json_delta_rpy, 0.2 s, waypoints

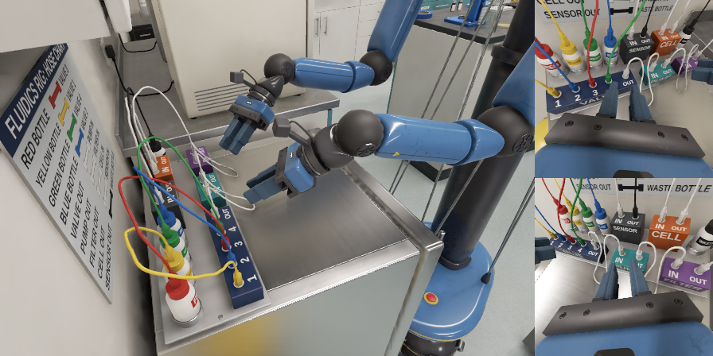R 686 -74 122, 73 37 -57, 45 -89 1, 23. L 685 107 124, 74 -36 -56, -46 -89 -3, 23. Base. Camera 795 562 517, -23 -75 -62, -94 34 -7

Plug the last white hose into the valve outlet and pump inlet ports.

{"right": {"position": {"x": -35.9, "y": -12.4, "z": 27.7}, "rotation": {"roll": -0.2, "pitch": -0.1, "yaw": -5.5}}, "left": {"position": {"x": -36.4, "y": 12.3, "z": 27.0}, "rotation": {"roll": -0.2, "pitch": -0.1, "yaw": 6.0}}, "base": {"forward": 0.1, "left": 0.1, "turn_left": 0.0}}
